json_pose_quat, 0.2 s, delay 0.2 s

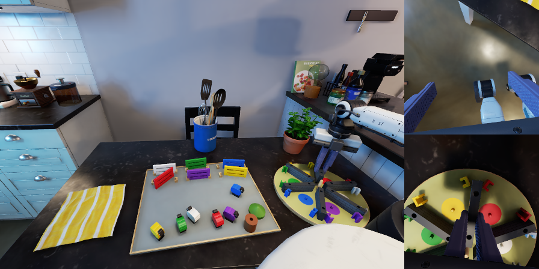R 185 -745 64, 0 0 -100, -94 -34 0, 14. L 396 194 200, 0 0 -100, 0 -100 0, 128. Base. Head -42 31. Camera 137 -60 524, 64 -57 -51, -67 -74 0
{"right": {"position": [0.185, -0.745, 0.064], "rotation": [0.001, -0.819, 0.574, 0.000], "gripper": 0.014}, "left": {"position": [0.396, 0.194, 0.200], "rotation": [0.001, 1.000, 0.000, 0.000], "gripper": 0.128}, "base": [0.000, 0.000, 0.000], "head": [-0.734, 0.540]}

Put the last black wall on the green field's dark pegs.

{"right": {"position": [0.185, -0.745, 0.049], "gripper": 0.000}}
